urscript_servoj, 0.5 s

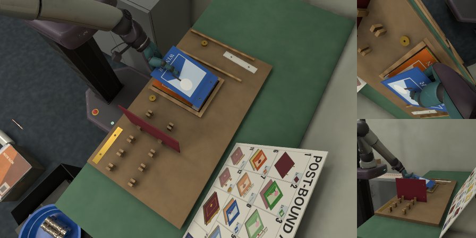R joints 49 56 57 136 32 -46 111, 499 22 89, 97 15 -18, -17 -7 -98, 1, tips 16 38 124, 20 54 125, 4 54 125, -12 52 121, -27 52 109. Torso joints 718. Base. Camera 741 -293 702, -21 27 -94, 84 53 -4
servoj([0.8608, 0.9757, 0.9901, 2.3815, 0.5582, -0.7943, 1.9401])
rq_move(253)
set_thumb([0.016, 0.038, 0.124])
set_index([0.020, 0.054, 0.125])
set_middle([0.004, 0.054, 0.125])
set_ring([-0.012, 0.052, 0.121])
set_little([-0.027, 0.052, 0.109])
set_torso([0.718])
set_base([0.000, 0.000, 0.0000])

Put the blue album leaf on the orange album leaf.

servoj([0.8515, 1.0096, 0.9696, 2.3729, 0.5357, -0.8054, 1.9422])
rq_move(255)
set_thumb([0.016, 0.048, 0.121])
set_index([0.020, 0.048, 0.123])
set_middle([0.004, 0.052, 0.124])
set_ring([-0.013, 0.052, 0.121])
set_base([0.000, 0.000, 0.0002])
